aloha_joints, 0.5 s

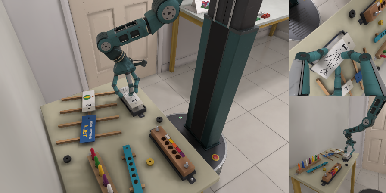R joints 14 17 57 0 -108 -47, 389 -4 61, 5 47 -88, 90 35 24, 48, tips 0 -38 152, 16 9 147, -34 20 152. Torso joints 830. Base. Camera 654 673 678, -34 -67 -66, -89 46 -1
[0.239, 0.289, 0.999, 0.001, -1.885, -0.818, 0.32, 0.000, -0.038, 0.152, 0.016, 0.009, 0.147, -0.034, 0.020, 0.152, 0.830, 0.000, 0.000, 0.000]

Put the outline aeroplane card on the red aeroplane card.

[0.244, 0.293, 0.957, 0.008, -1.850, -0.835, 0.22, 0.000, -0.023, 0.148, 0.016, 0.009, 0.146, -0.013, 0.011, 0.146, 0.830, 0.000, 0.000, 0.000]
